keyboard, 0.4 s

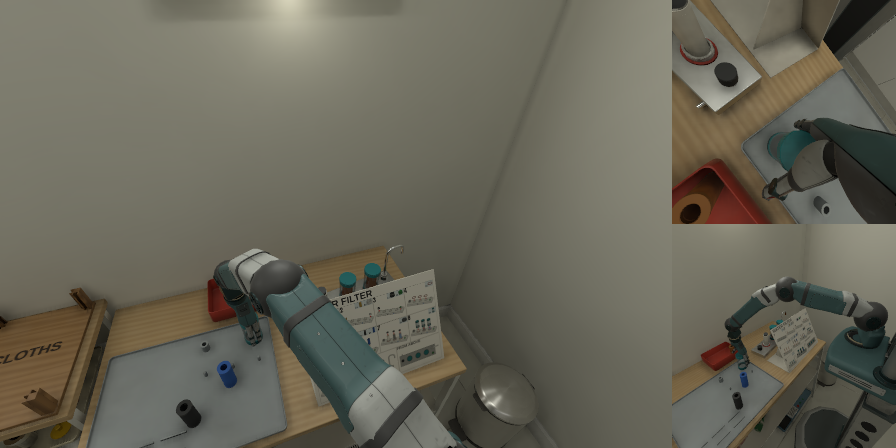R -291 845 586, -29 80 53, 38 60 -70, 96, tips 14 20 128, 25 137 104, 4 143 111. Base. Camera 940, 0 62 78, 100 0 0

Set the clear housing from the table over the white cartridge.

> x14 thumb 1 18 -2 index -1 -5 4 middle 0 -6 4
